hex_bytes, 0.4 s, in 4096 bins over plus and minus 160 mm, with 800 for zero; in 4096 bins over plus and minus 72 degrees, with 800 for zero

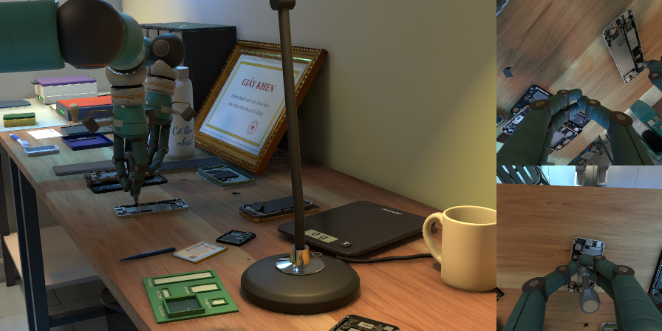R -215 332 1195, 0 100 0, -52 0 85, 3, tips 0 -9 145, 12 9 146, -12 13 145. L -214 336 1347, -20 95 -23, -33 -29 -90, 0, tips 0 6 145, 12 -4 146, -12 -3 146. Base. Camera 391, -1 25 97, 100 2 0

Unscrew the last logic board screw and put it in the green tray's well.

7F57E9800808805580FFF800800800800800800800800800800800800800800800FFF800800800800800800800800800800800800
